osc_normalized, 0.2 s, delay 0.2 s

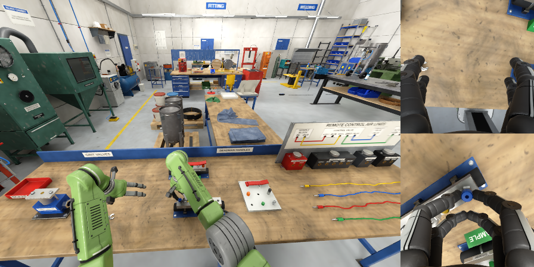R 531 67 96, 0 0 -100, 51 86 0, 13, tips 19 -14 146, 18 14 146, -18 5 143, -18 -7 143. L 516 314 158, 38 -9 -92, 11 -98 15, 126, tips 18 74 147, 18 -74 147, -18 -74 147, -18 74 147. Base. Camera 122 -3 737, 84 -5 -54, -6 -100 0

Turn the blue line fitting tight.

[0.000, 0.045, 0.003, -0.002, 0.000, 0.668, 0.71, 0.001, -0.014, 0.003, 0.000, 0.015, 0.005, 0.000, 0.009, 0.001, 0.000, -0.012, 0.003, 0.000, 0.000, 0.000, 0.000, 0.000, 0.000, -1.00, 0.000, 0.000, 0.000, 0.000, 0.000, 0.000, 0.000, 0.000, 0.000, 0.000, 0.000, 0.000, 0.000, 0.000, 0.000]
